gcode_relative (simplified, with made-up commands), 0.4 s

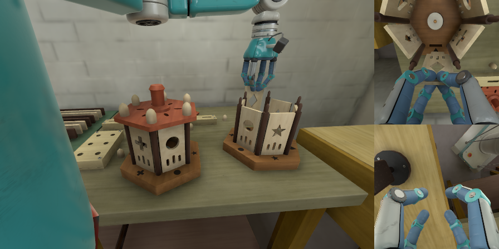R 421 -284 235, -1 -1 -100, 5 100 -1, 39, tips 0 -26 123, 26 0 123, 0 26 123, -26 0 123. L 590 297 166, 2 0 -100, -99 -14 -2, 5, tips 0 9 122, 10 0 122, 0 -9 122, -9 0 122. Base. Head 52 24. Camera 156 72 253, 56 72 -42, 78 -62 -2

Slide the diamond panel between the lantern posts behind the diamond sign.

T1 G91 G1 X0.0 Y0.0 Z0.0 A0.0 B0.0 C0.0 S39.0
T2 G91 G1 X-0.9 Y-3.5 Z-3.6 A-3.7 B1.4 C0.6 S0.0
